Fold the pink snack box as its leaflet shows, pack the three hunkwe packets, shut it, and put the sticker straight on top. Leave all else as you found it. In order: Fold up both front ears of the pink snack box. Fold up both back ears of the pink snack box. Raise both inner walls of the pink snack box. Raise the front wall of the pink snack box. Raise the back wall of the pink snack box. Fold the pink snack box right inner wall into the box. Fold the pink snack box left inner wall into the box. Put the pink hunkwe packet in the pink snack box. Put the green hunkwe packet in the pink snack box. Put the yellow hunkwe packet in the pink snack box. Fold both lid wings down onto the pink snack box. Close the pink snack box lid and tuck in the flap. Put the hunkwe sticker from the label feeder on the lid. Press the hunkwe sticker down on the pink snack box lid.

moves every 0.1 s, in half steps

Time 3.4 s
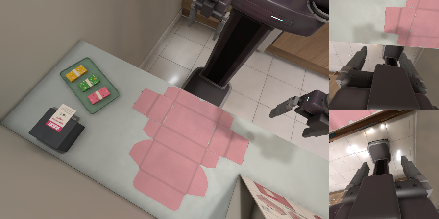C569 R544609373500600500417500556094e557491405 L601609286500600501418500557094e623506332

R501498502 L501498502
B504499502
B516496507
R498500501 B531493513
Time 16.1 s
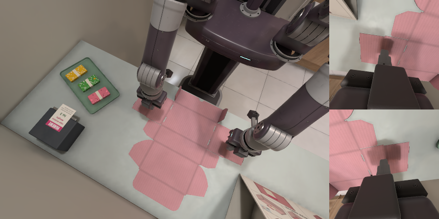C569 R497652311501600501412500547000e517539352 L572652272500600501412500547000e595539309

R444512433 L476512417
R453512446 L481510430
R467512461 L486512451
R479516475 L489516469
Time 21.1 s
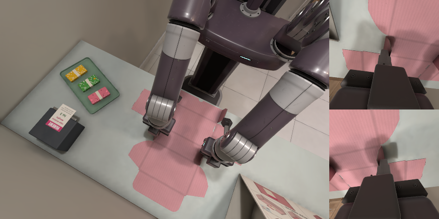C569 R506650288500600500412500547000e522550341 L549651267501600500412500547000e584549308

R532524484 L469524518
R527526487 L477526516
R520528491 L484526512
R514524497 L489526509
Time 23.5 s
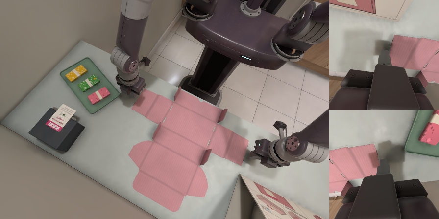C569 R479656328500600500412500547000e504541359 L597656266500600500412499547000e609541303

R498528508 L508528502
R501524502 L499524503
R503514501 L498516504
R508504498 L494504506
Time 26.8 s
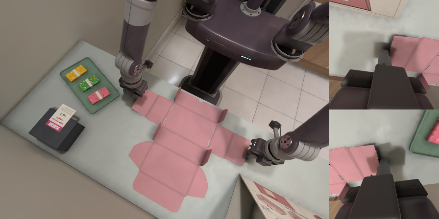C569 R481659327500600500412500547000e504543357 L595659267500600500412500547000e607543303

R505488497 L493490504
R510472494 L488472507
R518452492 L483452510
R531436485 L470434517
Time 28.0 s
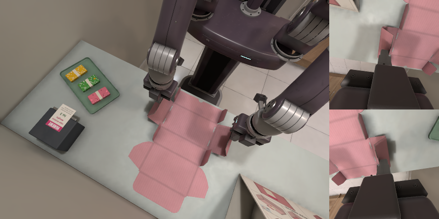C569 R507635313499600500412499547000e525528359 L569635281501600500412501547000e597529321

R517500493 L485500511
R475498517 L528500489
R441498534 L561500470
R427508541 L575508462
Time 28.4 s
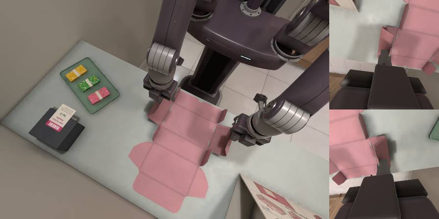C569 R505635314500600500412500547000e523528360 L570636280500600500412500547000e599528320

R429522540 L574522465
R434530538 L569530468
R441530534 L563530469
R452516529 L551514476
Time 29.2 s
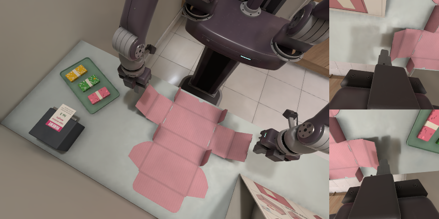C569 R486636324501600498408502539005e513528365 L591638270500600500417500556000e608529314

R524472489493472499540 L496468525500532500540
R533488481495470498530 L492480523500532500540
R543496475494466497500 L491492521500534500540
R551500473492464498500 L488498528500536500539
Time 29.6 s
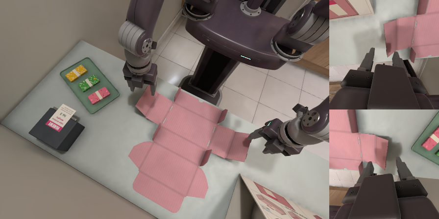C569 R492632321503600493402504517066e517526366 L589633275500600500433500574055e609526319

R555500471491462496500 L486500536500536500500
R558498472491462496500 L485500538500536500500
R557498470489462497500 L483500539500538500500
R557500470489464497500 L483500539502538499500
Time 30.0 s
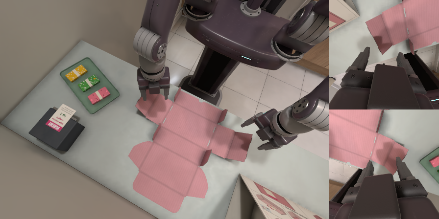C569 R504632314508599488401506490066e521526364 L586634282500600500455500589080e607524323

R557502470491464496500 L483500539502536499500
R557506470491462496500 L485500538500536500500
R555510471491462496500 L485500534500538500500
R553514472491462496500 L487500533500538500500
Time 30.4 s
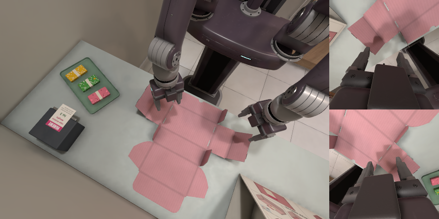C569 R515634308513598485407507463066e525527361 L583634290501600500480500598080e605522327

R551518473491462496500 L486502528501536502500
R551520473489462497500 L485504529501534502500
R552522475491464496500 L484508532500534500500
R551522473491464496500 L480512537500536500500
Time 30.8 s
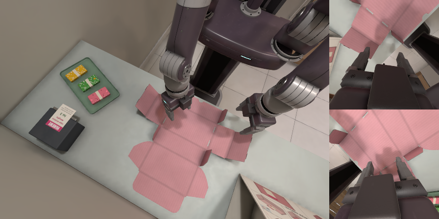C569 R526638302520597483421506439066e528531356 L580635296500600500506500600080e604522329

R553522472491462496500 L476516539500538500500
R553522472489462497500 L475518537500536500500
R552522475489464497500 L475520533500536500500
R551520476491466496500 L478520531503536501500
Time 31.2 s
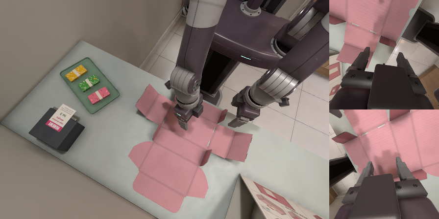C569 R537643296526595483440502420066e531536351 L575639303501600499532500595080e599523331

R545518479494468497500 L481518527501532502500
R529512486495480498500 L488510519500520500500
L495502507500508500500
hold
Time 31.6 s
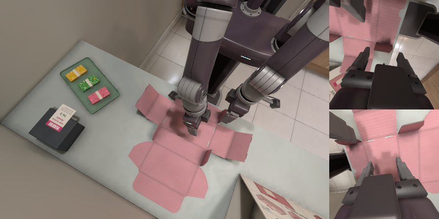C569 R543646292530594484453500412066e533540347 L572642306501600500547500588080e597524332

L501498502
R498498501500500500500
hold
R500510500 L501508502
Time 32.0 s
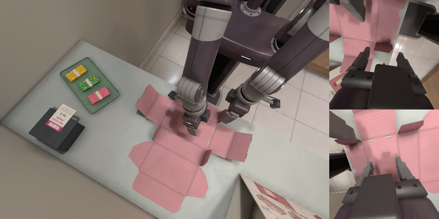C569 R543646292530594484453500412066e533540347 L572642306500600500547500588080e597524332

R503530501 L499524503
R503544501 L498542501
R500544500 L498556501
R500536500 L501556502
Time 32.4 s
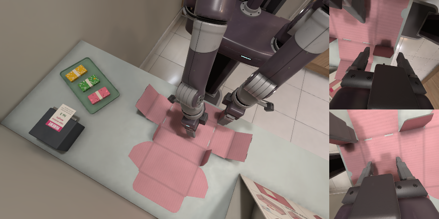C569 R543653292530594484453500412066e533545344 L572648306500600500547500588080e593530327

R500528500 L502548503
R501520502 L501530502
R502520503 L501514502
R502516503 L499502498
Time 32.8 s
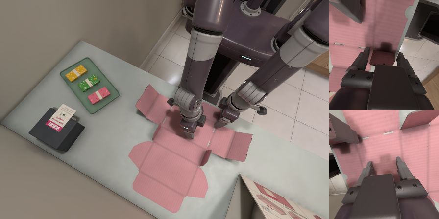C569 R543658292530594484453500412067e532549342 L572657306501600500547500588080e589535324

R503516505500500500500 L495500491
L492500486
L492498486
L495496491
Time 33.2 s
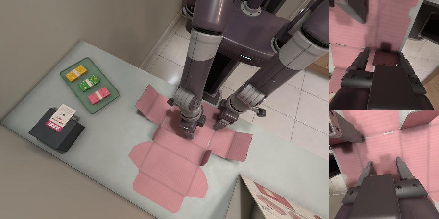C569 R543658292530594484453500412067e532549342 L571658305501600500547499588080e589536323

L495496491
L495494491
L494490490
L493482488
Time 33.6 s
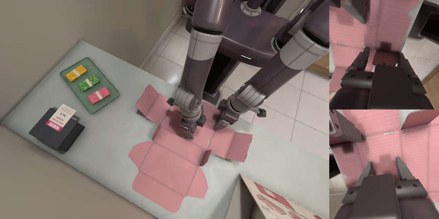C569 R543658292530594484453500412066e532549342 L571657304501600501547498588081e589535323

L492478486
L491472484
L488470479
L486468476
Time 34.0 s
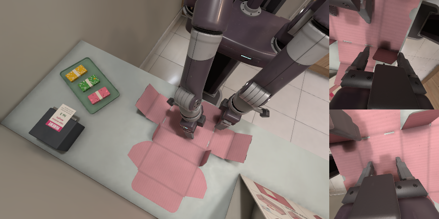C569 R543658292530594484453500412065e532549342 L570652302501600501547498588081e591533324

R502516503 L483468470
L480470465
L478476462
L479480459
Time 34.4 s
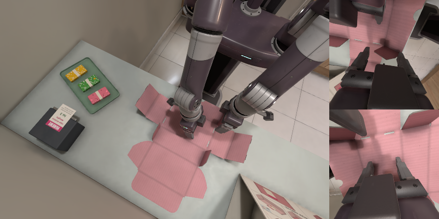C569 R543658292530594484453500412065e532549342 L567645297501600502547498588081e592531324

L478486457
L478494457
L480502461
L483508466
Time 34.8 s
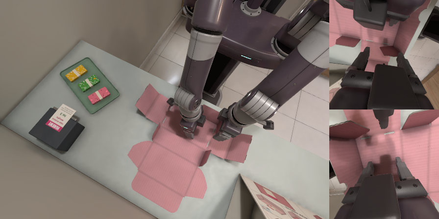C569 R543658292530594484453500412065e532549342 L563643290501600501547498588080e591532321

L486510476
R502504503 L492510486
R502482503
R502450503 L500508500
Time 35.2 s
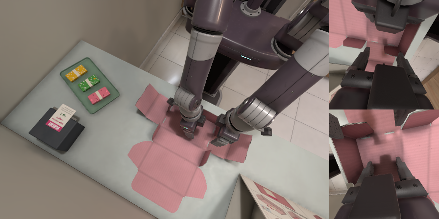C569 R543657292530594484453500412066e532548343 L561643285501600501547498588079e590534319

R502416503
R505410509
R510426517
R517452530
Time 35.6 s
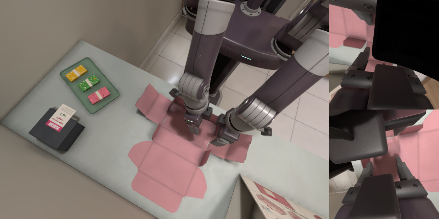C569 R544641294530594484453499412066e534537350 L561643285501600501547499588079e590534320

R526474545
R524504546
R516534532e504506491 Le500502500
R508558514
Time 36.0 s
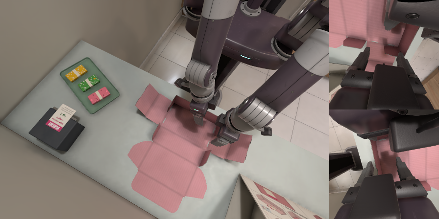C569 R548641301530594484453500412066e536533354 L561643286501600501547499588079e590534320

R503568505
R498562501
R496546498
R496532493
